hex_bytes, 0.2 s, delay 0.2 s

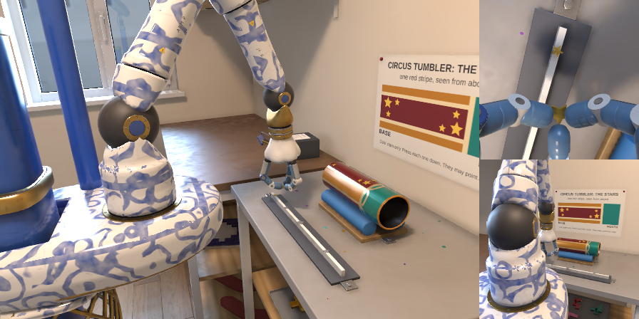R 98 368 835, 5 99 10, 100 -5 3, 10, tips 0 -14 133, 12 7 133, -10 6 133. Base. Camera 429, -2 32 95, 100 6 0

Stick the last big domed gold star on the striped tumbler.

86E9CD7406828AF8EDFFF800800800800800800800800800800800800
